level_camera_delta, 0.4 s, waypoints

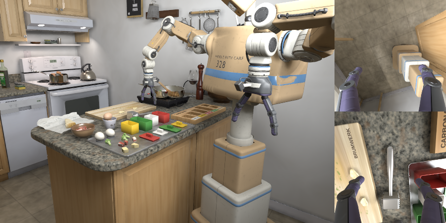R -118 360 1574, 0 100 0, 65 0 -76, 120, tips 0 -69 146, 0 68 147. L 267 236 724, 0 100 0, -54 0 84, 126, tips 0 75 146, 0 -74 147. Base. Camera 1376, 0 27 96, 100 -1 0

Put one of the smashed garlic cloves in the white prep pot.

R500483500500553500471t500513499i500482500 L500500500500500500500 B500500500
